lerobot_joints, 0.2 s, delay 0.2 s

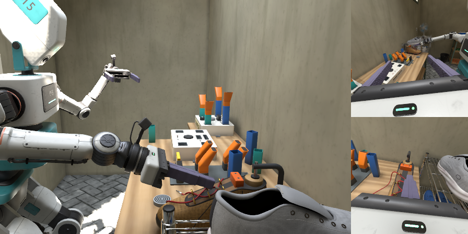R joints 105 85 -115 95 -141 18 55, 632 -540 138, 93 -9 -36, -9 -100 2, 0. L joints 34 50 18 101 -58 89 -31, 439 274 323, 32 -94 -15, -94 -33 7, 128. Torso joints 214. Base. Camera 445 -1091 431, 18 96 -22, 98 -18 1
{"right_j1.pos": 104.8, "right_j2.pos": 84.6, "right_j3.pos": -114.7, "right_j4.pos": 94.7, "right_j5.pos": -141.0, "right_j6.pos": 18.2, "right_j7.pos": 54.6, "right_grip.pos": 0, "left_j1.pos": 33.6, "left_j2.pos": 50.0, "left_j3.pos": 18.4, "left_j4.pos": 100.8, "left_j5.pos": -58.1, "left_j6.pos": 89.5, "left_j7.pos": -30.6, "left_grip.pos": 100, "t1.pos": 213.8, "forward.pos": 0.0, "left.pos": 0.0, "turn_left.pos": 0.0}

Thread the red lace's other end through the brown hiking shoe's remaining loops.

{"right_j1.pos": 104.1, "right_j2.pos": 81.6, "right_j3.pos": -115.4, "right_j4.pos": 91.3, "right_j5.pos": -137.7, "right_j6.pos": 18.0, "right_j7.pos": 52.4, "right_grip.pos": 0, "left_j1.pos": 33.6, "left_j2.pos": 49.9, "left_j3.pos": 18.3, "left_j4.pos": 100.7, "left_j5.pos": -58.1, "left_j6.pos": 89.5, "left_j7.pos": -30.7, "left_grip.pos": 100, "t1.pos": 213.8, "forward.pos": 0.0, "left.pos": 0.0, "turn_left.pos": 0.0}
